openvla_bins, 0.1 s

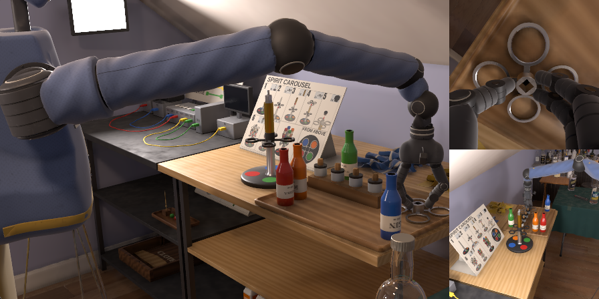R 524 138 1693, 5 96 27, -96 -3 29, 28, tips 0 -25 176, 15 25 177, -15 25 178. Base. Camera 663, -6 -96 -27

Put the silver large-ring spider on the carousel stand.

128 128 128 128 128 128 14 128 133 126 128 125 127 128 124 126 128 128 128
